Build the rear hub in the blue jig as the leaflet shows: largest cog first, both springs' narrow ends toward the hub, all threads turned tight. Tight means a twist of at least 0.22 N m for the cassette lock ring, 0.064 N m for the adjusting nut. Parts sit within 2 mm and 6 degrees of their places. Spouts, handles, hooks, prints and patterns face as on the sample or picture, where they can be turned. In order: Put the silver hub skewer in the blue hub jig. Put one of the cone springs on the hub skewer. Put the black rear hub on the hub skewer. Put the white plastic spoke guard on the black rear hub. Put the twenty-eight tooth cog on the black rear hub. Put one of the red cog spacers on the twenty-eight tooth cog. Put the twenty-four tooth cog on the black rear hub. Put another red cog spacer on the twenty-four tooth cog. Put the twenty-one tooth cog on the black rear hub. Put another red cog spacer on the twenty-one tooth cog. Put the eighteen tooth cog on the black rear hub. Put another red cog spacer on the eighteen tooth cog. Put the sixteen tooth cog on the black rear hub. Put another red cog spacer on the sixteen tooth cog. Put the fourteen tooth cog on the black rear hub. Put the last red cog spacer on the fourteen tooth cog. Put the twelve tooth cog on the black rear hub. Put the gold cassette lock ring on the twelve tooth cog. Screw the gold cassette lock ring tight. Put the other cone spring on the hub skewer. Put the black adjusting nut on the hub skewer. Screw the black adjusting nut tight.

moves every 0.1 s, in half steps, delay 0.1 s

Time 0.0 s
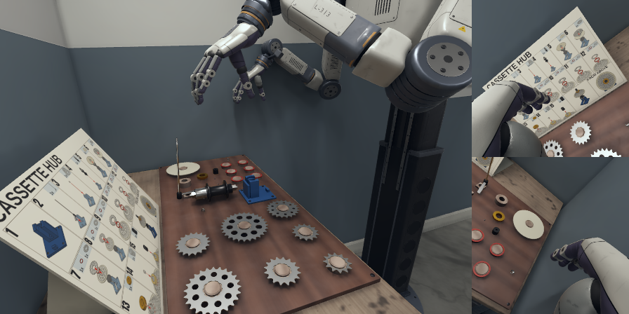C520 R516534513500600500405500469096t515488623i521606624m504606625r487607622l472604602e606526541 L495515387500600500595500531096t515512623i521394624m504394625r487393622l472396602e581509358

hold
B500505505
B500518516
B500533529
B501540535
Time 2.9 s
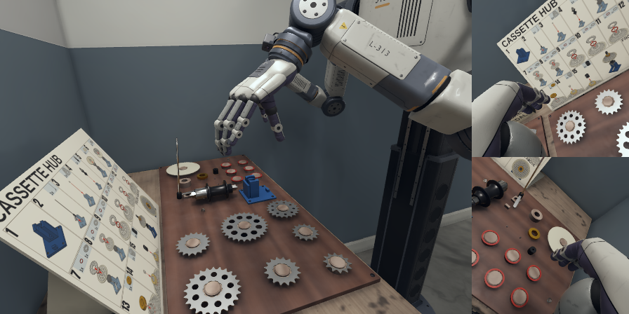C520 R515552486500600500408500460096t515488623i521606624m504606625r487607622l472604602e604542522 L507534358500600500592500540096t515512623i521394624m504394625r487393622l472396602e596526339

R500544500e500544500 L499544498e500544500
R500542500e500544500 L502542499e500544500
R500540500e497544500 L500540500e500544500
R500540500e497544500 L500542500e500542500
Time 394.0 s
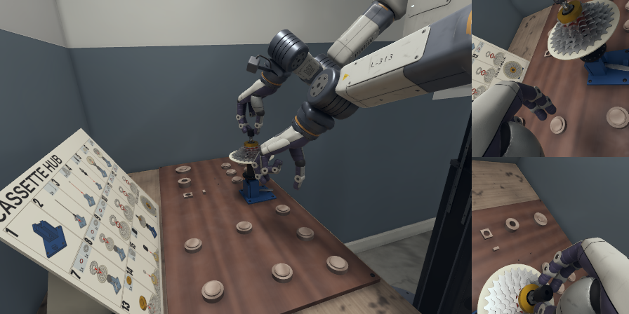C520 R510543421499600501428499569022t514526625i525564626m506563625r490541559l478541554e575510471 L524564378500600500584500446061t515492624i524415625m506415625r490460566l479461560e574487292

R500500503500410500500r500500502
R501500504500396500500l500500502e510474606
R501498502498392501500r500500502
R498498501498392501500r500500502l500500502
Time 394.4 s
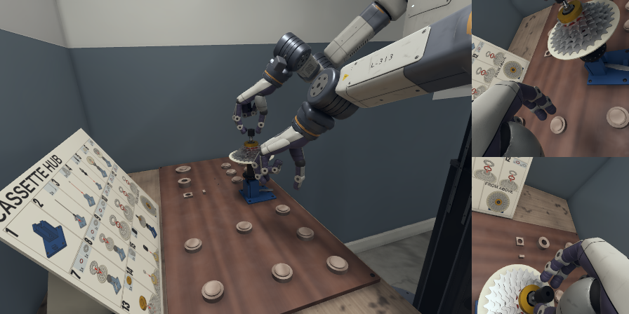C520 R510543421499600501402499519026t515526625i524567626m506567625r490541562l478541556e576507488 L524564378500600500584500446061t515492624i524415625m506415625r490460566l479461560e574487292

R500500500499392498500r500500502
R498498501499396498500r500500502l501499503e489442564
R498498501497398500500r500499502
R496498501497404500500
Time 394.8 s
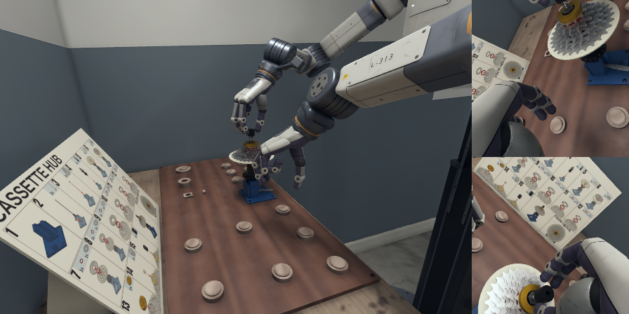C520 R511543421499600500415500448025t515526625i524567626m506567625r490541565l478540558e576498504 L524564378500600500584500446061t515492624i524415625m506415625r490460566l479461560e574487292

R497498500497410500500
R497498500497414500500
R499500498497414500500
R499500498498408501500
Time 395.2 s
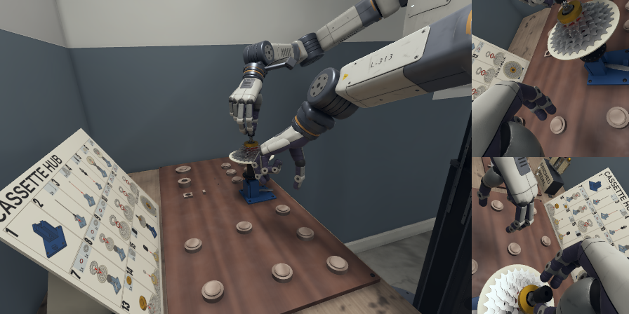C520 R510543421500600499462499407025t515526625i524567626m506567625r490540566l479539560e571489506 L524564378500600500584500446061t515492624i524415625m506415625r490460566l479461560e574487292

R499500498498402501500
R499500498500398500500
R499500498500394500500
R502500499500402500500
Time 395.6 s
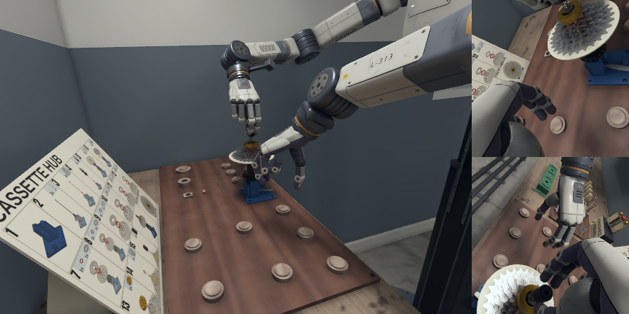C520 R510543421500600498527498404025t515526625i524567626m506567625r490540566l479539560e563487494 L524564378500600500584500446061t515492624i524415625m506415625r490460566l479461560e574487292

R500500500500418500500
R500500500500446500500
hold
hold
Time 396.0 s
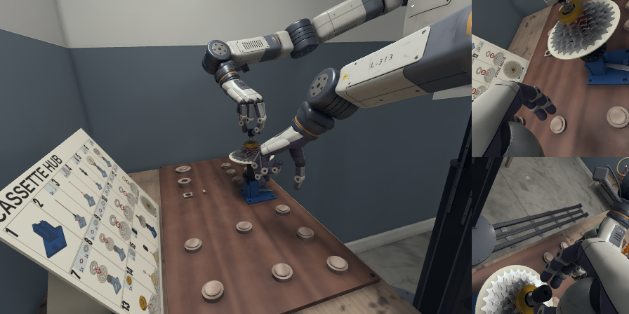C520 R510543421501600497575497434025t515526625i524567626m506567625r490540566l479539560e556482476 L524564378500600500584500446061t515492624i524415625m506415625r490460566l479461560e574487292

hold
R498500501501500502500
Rt500507500i500494500m500496501
R500500500m500496501
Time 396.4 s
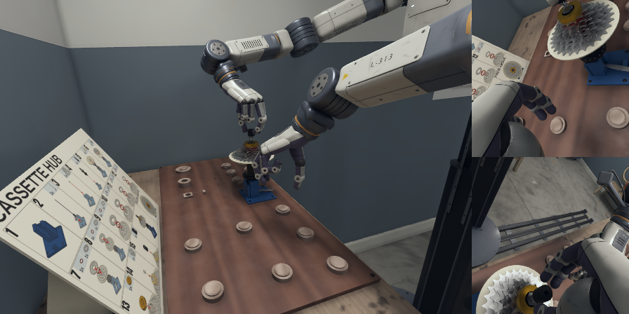C520 R510543421501600498577498436025t515526625i524567626m506567625r490540566l479539560e556481475 L524564378500600500584500446061t515492624i524415625m506415625r490460566l479461560e574487292

Ri500493500m500495500
Rt500504499i500493499m500494499
R500500500500506500500t501501499i500498499m500494499
R500502500500528500500m500495500
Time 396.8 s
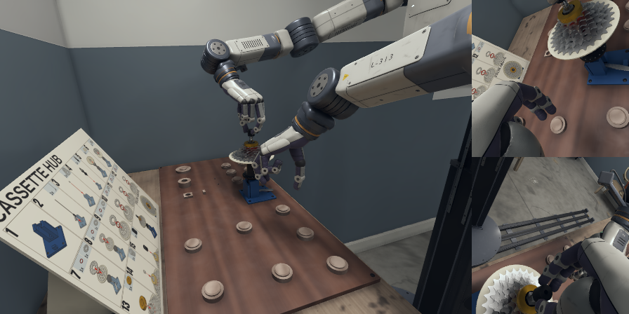C520 R510543421501600498577498436014t514532625i524561626m506561625r490540566l479539560e556481475 L524564378500600500584500446061t515492624i524415625m506415625r490460566l479461560e574487292

R500500500500554500500m500495500e517516564
R501500502500580500500t501505499i499496499m500500499l500500499
R501500502500596500500t501508498i499495499m500500498r500500497l500500497
R501498502499604498500m500500499e549524600
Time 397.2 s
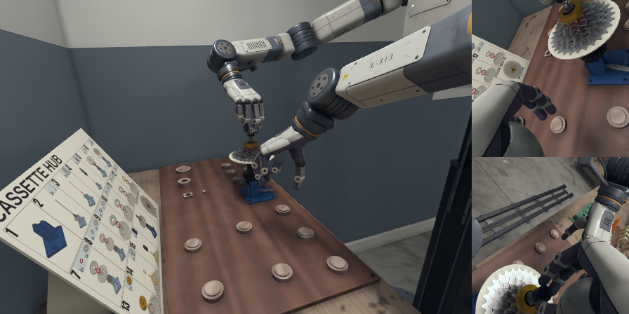C520 R510543421500600499551499414013t514531624i524560625m506557626r490540566l479539560e560484486 L524564378500600500584500446061t515492624i524415625m506415625r490460566l479461560e574486292

R502498499497604500500r500500497
R502500499498600501500t502506499r500500497l501501498
R502500499498592501500m500498499l501501498
R500500500500588500500
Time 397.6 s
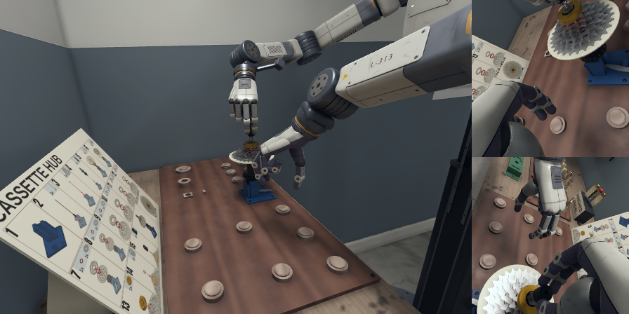C520 R510543421500600499483499401012t513532624i524560626m506559625r490540562l479540557e569488503 L524564378500600500584500446061t515492624i524415625m506415625r490460566l479461560e574487292

R502500499500586500500r500501498l500500498
R502500499500588500500
R500500497500594500500
R499500498500600500500
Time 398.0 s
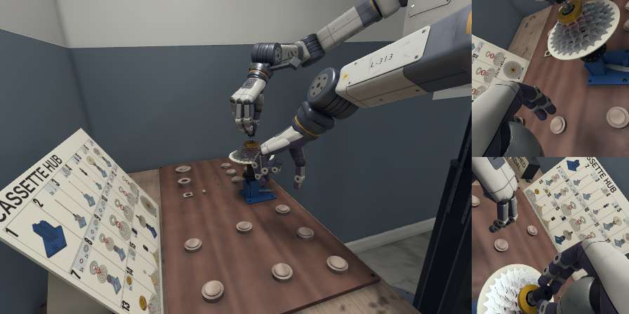C520 R510543421499600499430499428012t513532624i524560626m506558625r491541560l479540554e574491508 L524564378500600500584500446061t515492624i524415625m506415625r490460566l479461560e574487292

R500500497500606500500
R500500497500610500500
R500500497500610500500e491542408
R500500497502608499500
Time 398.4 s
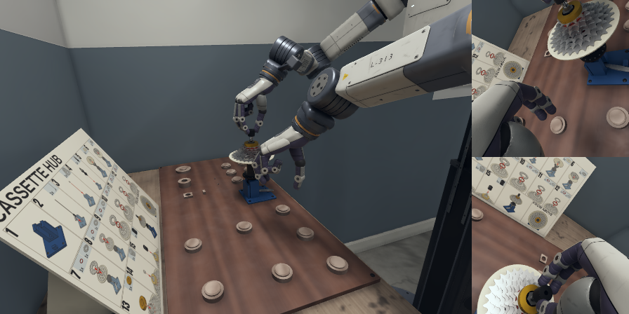C520 R510543421499600499400499491012t513532624i524560626m506558625r491541559l479540554e576502497 L524564378500600500584500446061t515492624i524415625m506415625r490460566l479461560e574487292

R502500499503606497500
R502500499503590497500
R502500499503570497500
R502500499502540499500t504506499r499501499
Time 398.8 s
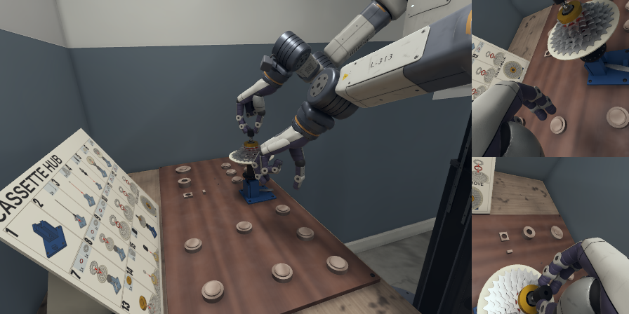C520 R510543421499600500418499558012t513532624i524560626m506558625r491541559l479540554e574508478 L524564378500600500584500446061t515492624i524415625m506415625r490460566l479461560e574487292

R502500499502516499500
hold
hold
hold
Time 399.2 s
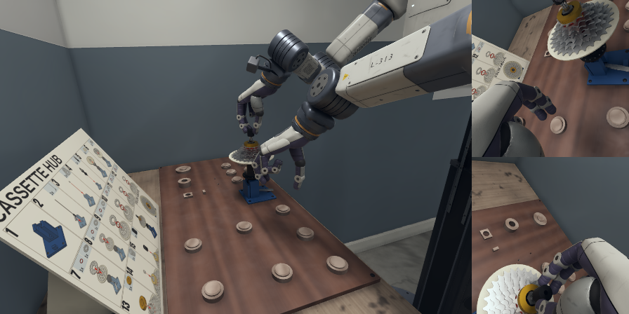C520 R510543421499600501430499571012t514532625i524560626m506558625r490541559l479540554e573508472 L524564378500600500584500446061t515492624i524415625m506415625r490460566l479461560e574487292

Rt502506499
Rt501503499i500498499m500499499
Rt500499500i500501500m500501500
Rt500497500i500502500m500503500
R500500500500496500500t500496500i500504500m500505500
R500500500500474500500t501495500i500506500m500507500r500500502l500500502e497494531
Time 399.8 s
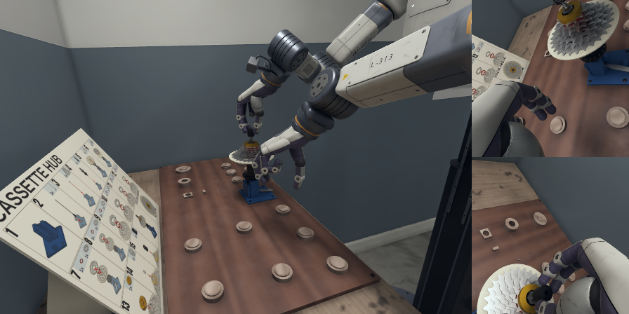C520 R510543421499600501430499571016t514530625i524562626m506560625r490541559l479540554e573508472 L524564378500600500584500446061t515492624i524415625m506415625r490460566l479461560e574487292

R500500500500448500500t501497500
R500500503500422500500i499502500
R501500504500404500500r500500502l500500502e511480600
R501500504500394500500
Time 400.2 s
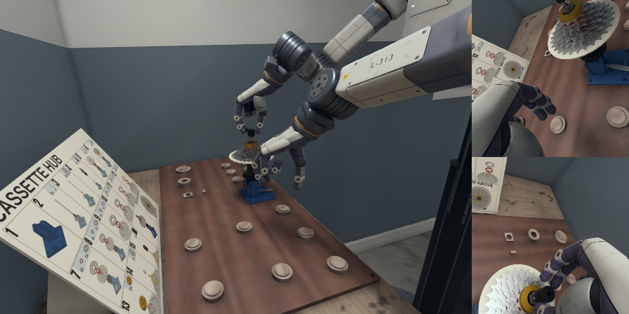C520 R510543421499600501407499538025t515526625i524567626m506566625r490541561l478540556e574507481 L524564378500600500584500446061t515492624i524415625m506415625r490460566l479461560e574487292

R500500503498392501500t500501500r500500502e508458600
R500500500497390500500r500500502l500500502
R497498500497394500500r500500502
R497498500497398500500r500500502
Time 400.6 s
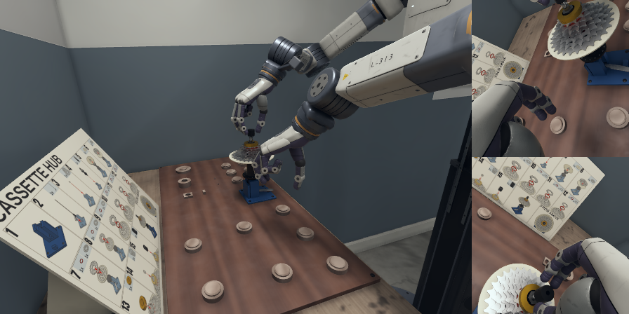C520 R510543421499600500407499464025t515527625i524567626m506567625r490541563l478540558e575499501 L524564378500600500584500446061t515492624i524415625m506415625r490460566l479461560e574487292

R498498501497404500500l501499501
R498498501498410501500r500499501
R497498500498414501500r500499501
R499500498499414498500
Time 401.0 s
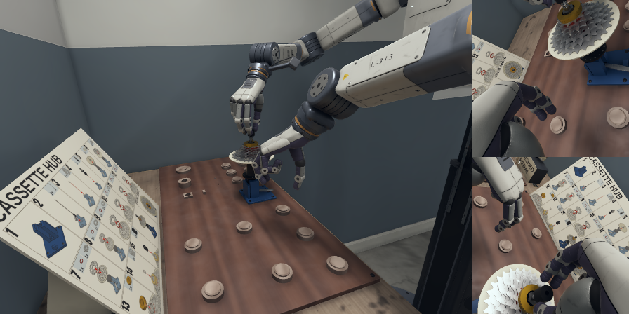C520 R510543421499600499448499415024t515527625i524567626m506567625r490541565l479539559e572489508 L524564378500600500584500446061t515492624i524415625m506415625r490460566l479461560e574487292

R499500498499412498500
R499500498499406498500
R499500498498400501500
R499498498498396501500
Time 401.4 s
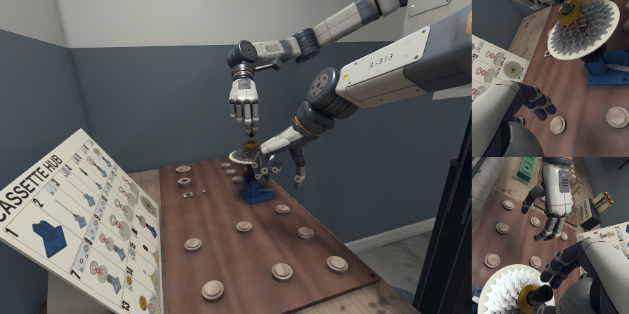C520 R510543421500600499508499400024t515527625i523567626m506567625r490540566l479539559e566486501 L524564378500600500584500446061t515492624i524415625m506415625r490460566l479461560e574487292

R499498498498396501500
R502500499500406500500
R500502500500426500500
R500502500503456500500
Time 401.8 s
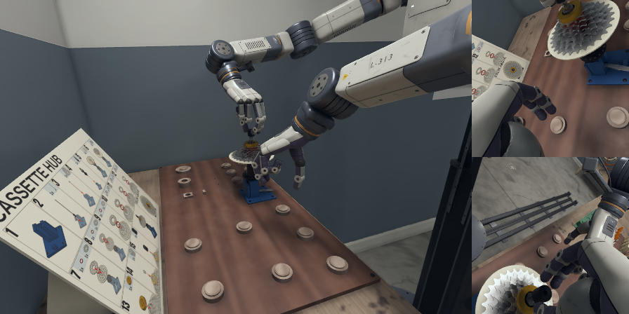C520 R510543421501600497568497427024t515527625i523567626m506567625r490540566l479539559e558483482 L524564378500600500584500446061t515492624i524415625m506415625r490460566l479461560e574487292

hold
R500500503
hold
hold
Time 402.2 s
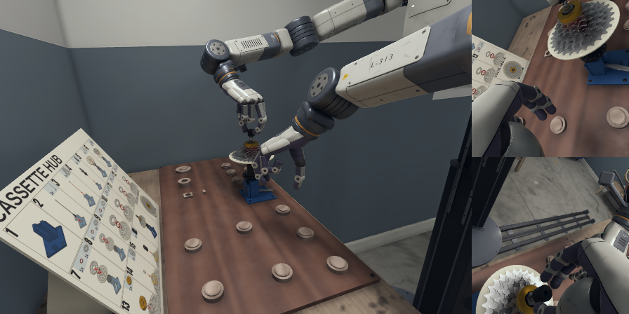C520 R510543421501600499577498436024t515527625i523567626m506567625r490540566l479539559e556481474 L524564378500600500584500446061t515492624i524415625m506415625r490460566l479461560e574487292

hold
hold
hold
R500500500
